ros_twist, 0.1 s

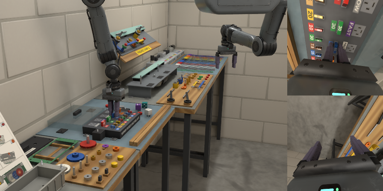R 504 -218 176, 0 0 -100, 0 100 0, 94. L 152 495 53, -1 0 -100, 52 86 -1, 17. Base. Camera -1393 677 610, 94 -20 -29, -21 -98 0

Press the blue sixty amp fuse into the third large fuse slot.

right_twist: {linear: {x: 0.000, y: 0.000, z: 0.000}, angular: {x: 0.00, y: 0.00, z: 0.00}}
right_gripper: {position: 0.094}
left_twist: {linear: {x: 0.000, y: 0.000, z: 0.000}, angular: {x: 0.00, y: 0.00, z: 0.00}}
left_gripper: {position: 0.022}
cmd_vel: {linear: {x: 0.000, y: 0.000}, angular: {z: 0.00}}
